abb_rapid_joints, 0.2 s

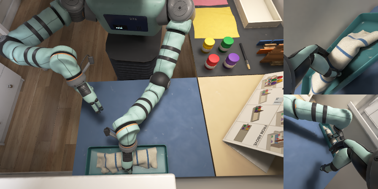R joints 93 61 -54 121 96 -87 69, 528 -71 893, 1 0 -100, 79 61 1, 53, tips 13 7 105, 18 72 105, 3 72 105. L joints 75 2 -1 67 24 -105 60, 725 76 785, 0 0 -100, -99 -15 0, 44, tips 15 -5 105, 14 -62 106, 3 -62 107. Torso joints 104. Base. Camera 719 161 1471, -39 -9 -92, -12 99 -4
T_ROB_R: MoveAbsJ [92.6,61.5,-53.8,120.8,95.8,-87.2,69.3], vmax, fine, tool0;
T_ROB_R: g_MoveTo 53.0;
T_ROB_R: Set_thumb [12.8,6.6,104.8];
T_ROB_R: Set_index [17.7,72.3,105.5];
T_ROB_R: Set_middle [3.3,72.0,105.2];
T_ROB_L: MoveAbsJ [75.3,2.0,-0.6,67.4,23.6,-105.2,60.3], vmax, fine, tool0;
T_ROB_L: g_MoveTo 43.8;
T_ROB_L: Set_thumb [14.8,-5.2,104.9];
T_ROB_L: Set_index [13.8,-61.6,105.8];
T_ROB_L: Set_middle [2.6,-61.5,106.5];
Set_torso [104.3];
Set_base [0.0,0.0,0.0];

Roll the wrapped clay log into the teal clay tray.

T_ROB_R: MoveAbsJ [91.3,66.2,-52.2,124.9,98.2,-86.7,69.0], vmax, fine, tool0;
T_ROB_R: g_MoveTo 53.2;
T_ROB_R: Set_thumb [12.8,6.7,104.9];
T_ROB_R: Set_index [17.6,71.9,105.5];
T_ROB_R: Set_middle [3.1,71.9,105.5];
T_ROB_L: MoveAbsJ [75.4,3.2,-2.3,66.9,25.5,-104.8,61.3], vmax, fine, tool0;
T_ROB_L: g_MoveTo 29.0;
T_ROB_L: Set_thumb [17.8,-57.2,85.9];
T_ROB_L: Set_index [17.0,-30.8,94.0];
T_ROB_L: Set_middle [3.5,-41.4,98.8];
Set_base [0.0,0.1,0.0];
